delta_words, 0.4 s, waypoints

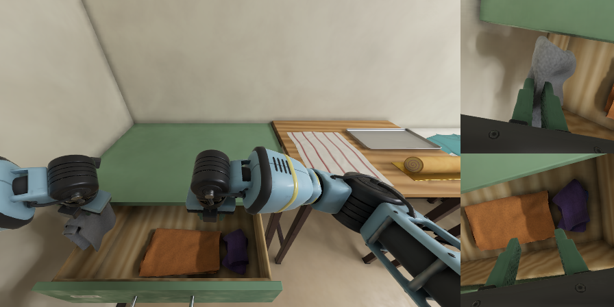R -53 412 238, -9 98 17, 100 9 0, 44. L -420 403 250, -51 84 17, 85 52 -1, 11. Base. Head 0 38. Camera 1322, 0 62 79, 100 0 0

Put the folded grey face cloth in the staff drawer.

R right 0 L right 9 down 163 near 16 tipaway 0 close 5 B500500500
